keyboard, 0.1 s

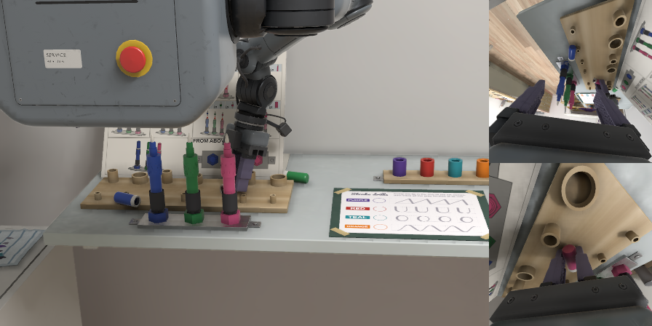R -39 591 1560, -24 95 -18, 60 0 -80, 23. L -321 422 1551, 50 79 -36, 58 0 82, 94. Base. Camera 621, -1 33 94, 100 4 0

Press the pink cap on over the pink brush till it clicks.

R> r9 s1 q1 j1 x8
